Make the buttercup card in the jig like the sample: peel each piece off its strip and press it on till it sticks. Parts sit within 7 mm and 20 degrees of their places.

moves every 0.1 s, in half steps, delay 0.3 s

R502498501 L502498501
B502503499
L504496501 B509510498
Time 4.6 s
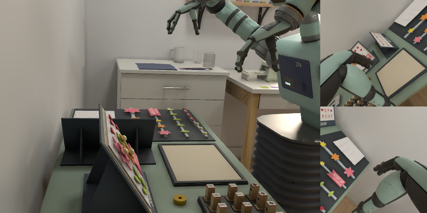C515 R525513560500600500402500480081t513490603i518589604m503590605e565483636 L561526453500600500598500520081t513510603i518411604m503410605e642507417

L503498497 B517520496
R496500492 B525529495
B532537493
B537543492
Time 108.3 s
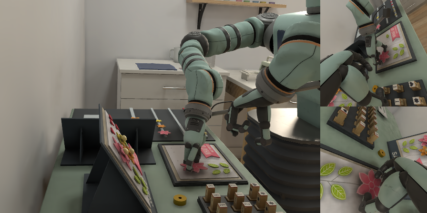C515 R524584431500600501463501407022t514515591i514562591m505537555e531522524 L542553398500600500559500419026t513487591i513435592m506464563e621484369

Rm500500502
hold
hold
Rt500501500i500499500m500500499
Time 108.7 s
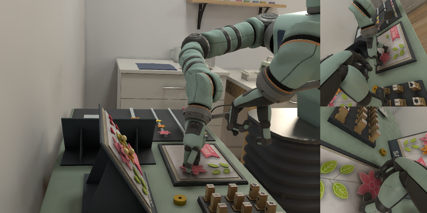C515 R524585431500600500463500407022t514515591i514562591m505537556e532523524 L542553398500600500559500419026t513487591i513435592m506464563e621484369

Rt500499500i500501500
Rt500498500
Rt499497500i500502500
Rt499497500i499503500
R502500504t498495501i499506501m500500501
Ri499506501m500500504
Rt499495501i499506501m500500505
Rm500500504
Rm500500503
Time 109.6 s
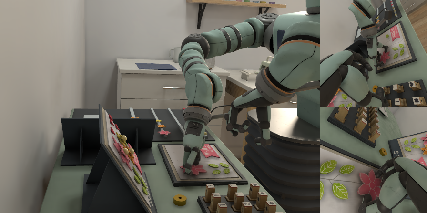C515 R523585430500600501463500407027t513512590i513566591m505537556e532523524 L542553398500600500559500419026t513487591i513435592m506464563e621484369

hold
R502500504t500497499
R502494504
R500486500t501498499
R491484479492500504500t500501500i500499500
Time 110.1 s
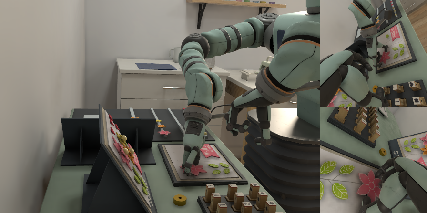C515 R523585430500600501463501407032t512509591i513571591m505537562e532523524 L542553398500600500559500419026t513487591i513435592m506464563e621484369

R484488460486500507500t500502500i500498500
R488492471489500504500
hold
hold
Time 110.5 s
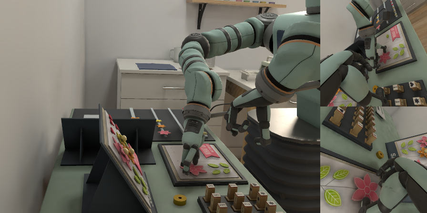C515 R521583426498600496463495407033t512508591i513571592m505537562e533524522 L542553398500600500559500419026t513487591i513435592m506464563e621484369

hold
hold
R502502501
R503506500
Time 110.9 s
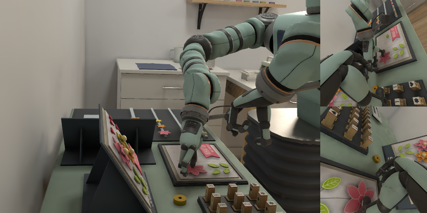C515 R521583424498600494463493407031t512509591i513570592m505537562e534524521 L542553398500600500559500419026t513487591i513435592m506464563e621484369

R503506503
R503506503
R502508501t501500500
hold
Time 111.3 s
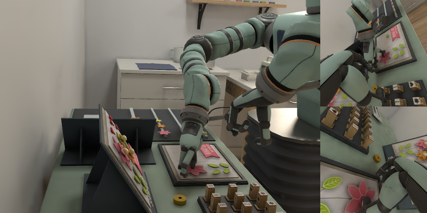C515 R521584424498600494463493407031t512510591i513570592m505537562e534525521 L542553398500600500559500419026t513487591i513435592m506464563e621484369

hold
R500490503t502503500i501496500
R502476507499502502500t501501500i500498499
R501464530500510500500t501505499i501495499m500500497e481474526
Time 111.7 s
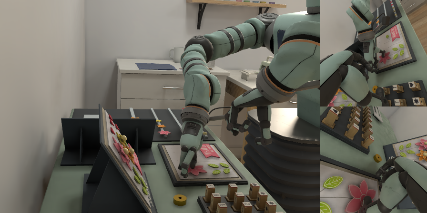C515 R521584424498600494463494407030t512510591i513570592m505537562e534525520 L542553399500600500559500419026t513487591i513435592m506464563e621484369

R499462557500518500500i500495499e471470549
R498474582501524498500t500501500i500499500m500500501
R497488597503526497500
R494496600503526497500
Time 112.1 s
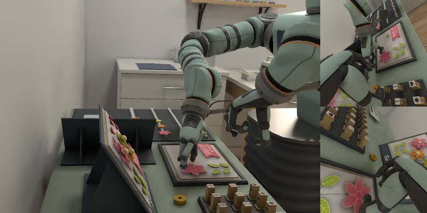C515 R520579428497600495458494409025t513513590i513566591m505537560e532522524 L542554398500600500559500419026t513487591i513435592m506464563e621484369

R493498599501526498500
R490498599501528498500
R488496600503528497500e492490574
R486496601503528497500e498486574
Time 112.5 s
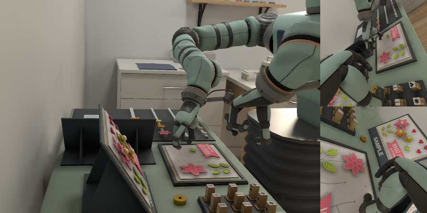C515 R519577448497600495441495419025t513514591i513565591m505537562e525519540 L542553399500600500559500419026t513487591i513435592m506464563e621484369

R481498599504528498500e500488574
R475498597504526498500
R470500595503526497500
R458498590503528497500
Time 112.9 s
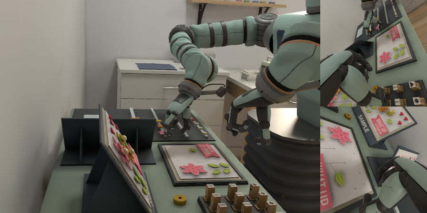C515 R515577472498600497424496435025t513513591i513565591m505537562e524517562 L542553398500600500559500419026t513487591i513435592m506464563e621483369

R449498582504528498500
R433498561504528498500
R421498535501526498500
R428504507501522498500e494498476
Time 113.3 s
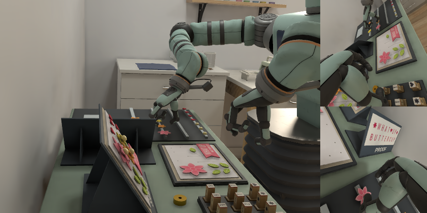C515 R505577491499600499413499451025t513513591i513565591m505537562e526515576 L542553399500600500559500419026t513487591i513435592m506464563e621484369

R447510492503518500500e491502464
R472506492502512501500
hold
R502498501
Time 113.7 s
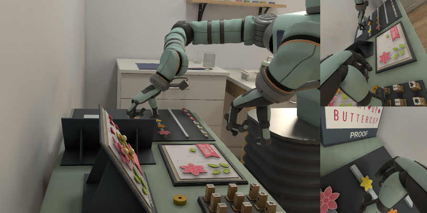C515 R490578494501600500406501467025t513513591i513565591m505537562e525515574 L542553398500600500559500419026t513487591i513435592m506464563e621484369

hold
R502500501
R502512501
R503524503499498502500
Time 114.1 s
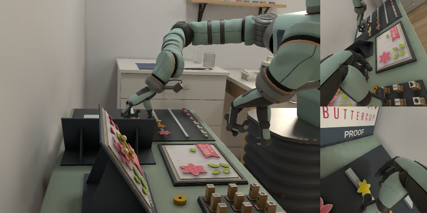C515 R489579494500600500405500469025t513513591i513565591m505537562e525515573 L542553398500600500559500419026t513487591i513435592m506464563e621483369

R503524503
R500516503
hold
R503500503
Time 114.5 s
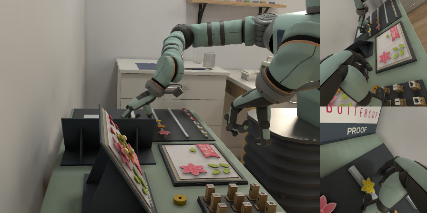C515 R489583494500600500405500468025t513513591i513565591m505537562e525517572 L542553398500600500559500419026t513487591i513435592m506464563e621484369

hold
hold
Rt500502500i500498501
Rt501507500i501492501
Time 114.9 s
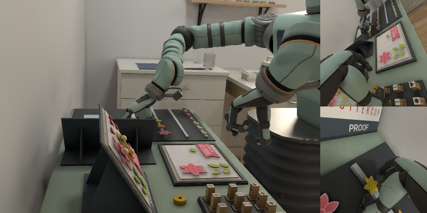C515 R489585494500600500405500468025t513513591i513565591m505537562e526519572 L542553398500600500559500419026t513487591i513435592m506464563e621484369

Rt502511500i502489500
Ri501495500
Ri500495500
Rt499495499i500499499m500500499
Ri500498498m500500497
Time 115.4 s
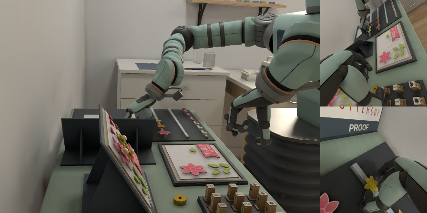C515 R489585494500600500405500468012t514522591i515557592m505537562e526519572 L542553398500600500559500419026t513487591i513435592m506464563e621484369

Rt499498499i501496498
Rt500501500m500500497
Ri500496500m500500497
Rt500502500i500496500
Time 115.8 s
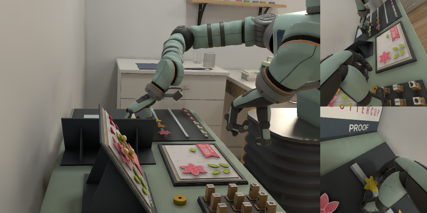C515 R489585494500600500405500468015t514518590i515556591m505537560e526519572 L542553398500600500559500419026t513487591i513435592m506464563e621484369

R503492503t500502499m500500497
R503484503i501496499
R502472501t501502500i501496499
R502468501t500501500
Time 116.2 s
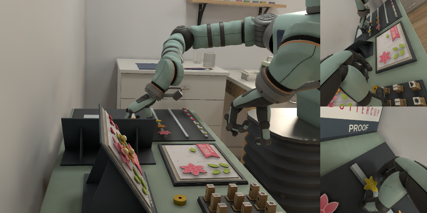C515 R489584494500600500405500468012t514520590i515554591m505537557e525519572 L542553398500600500559500419026t513487591i513435592m506464563e621483369

R502478501i500497499m500500501
hold
R502496501
hold
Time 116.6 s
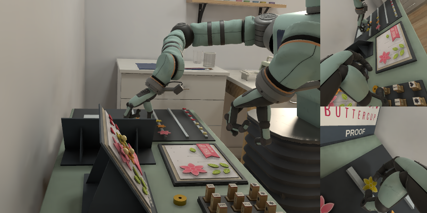C515 R489580494500600500405500468012t514521591i515554592m505537555e525517573 L542553398500600500559500419026t513487591i513435592m506464563e621483369

R506496502
R523488504500502500500
R544484503500504500500
R566488496500506500500
R581494485500508500500e494496482
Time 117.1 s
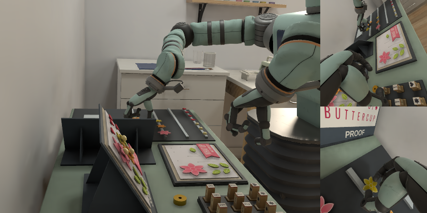C515 R491578494500600500405500469012t514520591i515554592m505537556e525516574 L542553398500600500559500419026t513487591i513435592m506464563e621484369

R580496468500508500500e490498460
R574496453500506500500t500502498e491504440
R563498438500506497500e491506424
R551498430500506497500
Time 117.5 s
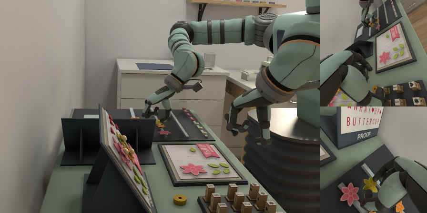C515 R507577490499600500403499474012t514520591i515554592m505537556e524515570 L542553399500600500559500419026t513487591i513435592m506464563e621484369

R539498423500506500500m500500501
R531496417500506500500
R526496417500508500500i501496499m500501500
R520498417499508502500t499502499m500500499
